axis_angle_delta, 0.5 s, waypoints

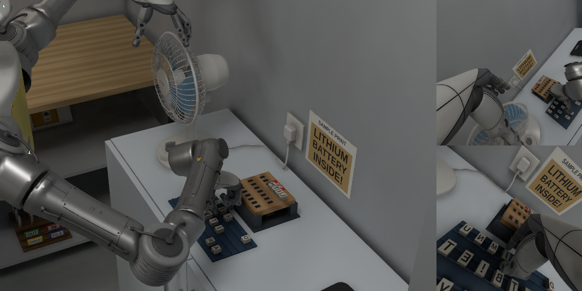R 601 -5 826, 0 0 -100, 95 32 0, 14, tips 15 29 134, 17 73 136, 7 47 80, -11 44 71. L 465 144 1248, 0 0 -100, -100 0 0, 104, tips 9 10 133, 25 -112 135, 6 -113 135, -11 -113 131. Base. Camera 355 -1420 1990, 13 82 -56, 99 -16 1

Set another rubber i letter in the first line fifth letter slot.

right position: 0.0 0.0 -0.1; gripper: 0.4; thumb: 0.1 0.7 0.0; index: 0.1 -0.8 0.0; middle: 0.0 0.0 0.0; ring: 0.0 0.0 0.1
left position: 0.0 0.0 0.0; rotation: 0.37 -0.80 0.47 0.1
base: 0.0 0.0 0.0
